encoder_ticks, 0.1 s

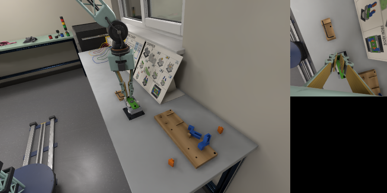R joints 7 54 91 1 35 -73, 880 -109 97, 0 1 -100, 91 -42 -1, 13. Torso joints 167. Base. Camera 696 -780 557, 32 75 -58, 89 -45 -8
2132,2659,3084,2054,2451,1220,13,167,0,0,2048

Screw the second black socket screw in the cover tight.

2132,2658,3088,2053,2449,1040,0,167,0,0,2048
